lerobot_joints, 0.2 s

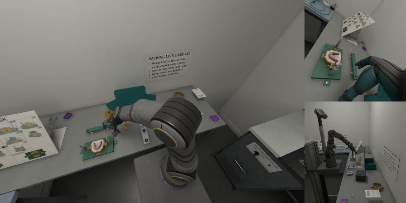R joints -57 8 -23 127 59 19 -69, 363 277 131, -4 3 -100, 60 80 0, 81, tips 12 -11 103, 18 89 104, 3 90 105. Torso joints 585. Base. Camera 14 134 705, 63 -21 -74, -32 -95 0
{"j1.pos": -57.4, "j2.pos": 7.8, "j3.pos": -23.4, "j4.pos": 127.4, "j5.pos": 58.8, "j6.pos": 18.6, "j7.pos": -69.2, "grip.pos": 100, "thumb_x.pos": 12.3, "thumb_y.pos": -10.8, "thumb_z.pos": 103.1, "index_x.pos": 17.7, "index_y.pos": 88.8, "index_z.pos": 104.3, "middle_x.pos": 3.1, "middle_y.pos": 89.5, "middle_z.pos": 105.3, "t1.pos": 585.1, "forward.pos": 0.0, "left.pos": 0.0, "turn_left.pos": 0.0}

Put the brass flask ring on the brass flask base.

{"j1.pos": -46.1, "j2.pos": 5.6, "j3.pos": -26.7, "j4.pos": 131.5, "j5.pos": 64.0, "j6.pos": 27.3, "j7.pos": -92.9, "grip.pos": 100, "thumb_x.pos": 12.3, "thumb_y.pos": -11.1, "thumb_z.pos": 103.7, "index_x.pos": 17.6, "index_y.pos": 88.5, "index_z.pos": 104.5, "middle_x.pos": 3.2, "middle_y.pos": 89.7, "middle_z.pos": 105.2, "t1.pos": 585.0, "forward.pos": 0.0, "left.pos": 0.0, "turn_left.pos": 0.0}
